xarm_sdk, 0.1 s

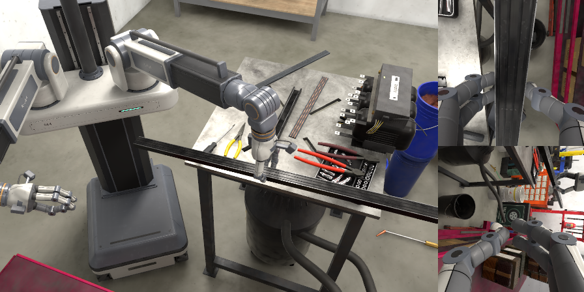R 552 -76 156, 15 90 -41, 7 40 91, 2, tips 0 -11 145, 12 9 146, -12 9 146. L 608 460 187, 4 11 -99, 76 -65 -4, 29, tips 0 22 145, 12 -24 146, -12 -24 146. Camera 1232 178 1010, -67 16 -73, 25 97 -2
right.set_servo_cartesian([551.6, -76.0, 156.2, 114.0, -0.1, 170.2])
right.set_gripper_position(14)
right.move_thumb(0.0, -10.5, 145.4)
right.move_index(11.5, 8.7, 146.1)
right.move_middle(-11.5, 8.7, 146.1)
left.set_servo_cartesian([608.5, 460.0, 186.8, -177.7, -6.0, 49.5])
left.set_gripper_position(195)
left.move_thumb(0.0, 22.3, 144.7)
left.move_index(11.5, -23.6, 146.1)
left.move_middle(-11.5, -23.7, 146.5)

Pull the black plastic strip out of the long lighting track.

right.set_servo_cartesian([551.4, -76.0, 156.2, 114.0, -0.1, 170.2])
right.set_gripper_position(20)
right.move_thumb(0.0, -10.5, 145.5)
right.move_index(11.5, 9.1, 146.3)
right.move_middle(-11.5, 9.1, 146.3)
left.set_servo_cartesian([615.5, 446.1, 199.2, -177.8, -6.5, 59.5])
left.set_gripper_position(94)
left.move_thumb(0.0, -1.5, 134.3)
left.move_index(11.5, -3.8, 139.4)
left.move_middle(-11.5, -3.8, 139.5)
